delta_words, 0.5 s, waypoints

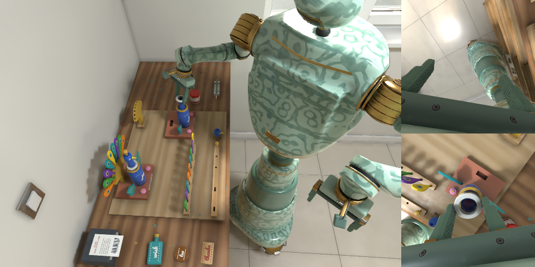R -137 896 885, -19 97 -17, -65 0 76, 45. L 321 739 270, 0 100 0, -70 0 71, 110. Base. Camera 1126, -4 80 60, 100 5 0

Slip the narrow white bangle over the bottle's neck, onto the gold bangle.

R left 1 down 6 tipaway 0 close 3 L right 0 B500500500
